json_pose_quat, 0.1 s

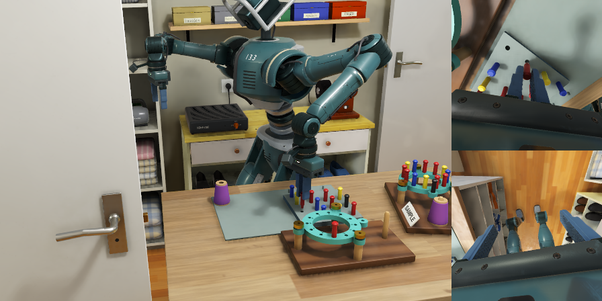R 437 -73 240, 0 0 -100, 0 -100 0, 110. L 195 540 79, 0 0 -100, 18 -98 0, 14. Base. Camera 859 1546 673, -36 -86 -36, -92 40 -3
{"right": {"position": [0.437, -0.073, 0.240], "rotation": [0.000, -1.000, 0.000, 0.000], "gripper": 0.110}, "left": {"position": [0.195, 0.540, 0.079], "rotation": [0.001, 0.996, 0.091, -0.001], "gripper": 0.014}, "base": [0.000, 0.000, 0.000]}

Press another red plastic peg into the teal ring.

{"left": {"position": [0.197, 0.557, 0.124], "rotation": [0.000, 0.994, 0.107, 0.000], "gripper": 0.000}}
